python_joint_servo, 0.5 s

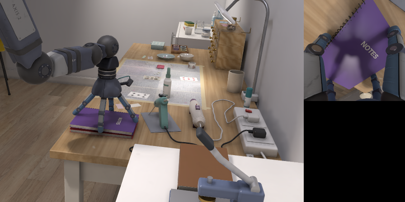R joints -3 15 87 -2 -102 149, 389 23 779, 0 -1 -100, -81 -59 0, 149, tips 0 -82 147, 102 0 139, 0 83 147, -109 0 134. Torso joints 480. Base. Camera -345 -797 1281, 71 60 -36, 67 -74 7
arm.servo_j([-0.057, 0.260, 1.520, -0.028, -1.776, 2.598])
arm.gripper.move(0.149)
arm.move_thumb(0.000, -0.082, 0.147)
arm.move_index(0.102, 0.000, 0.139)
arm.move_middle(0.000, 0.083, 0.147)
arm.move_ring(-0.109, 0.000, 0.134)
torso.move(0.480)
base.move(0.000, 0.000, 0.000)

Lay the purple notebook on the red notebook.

arm.servo_j([-0.057, 0.258, 1.513, -0.012, -1.770, 2.584])
arm.gripper.move(0.134)
arm.move_thumb(0.001, -0.053, 0.151)
arm.move_index(0.097, 0.000, 0.142)
arm.move_middle(-0.002, 0.034, 0.149)
arm.move_ring(-0.102, 0.000, 0.140)
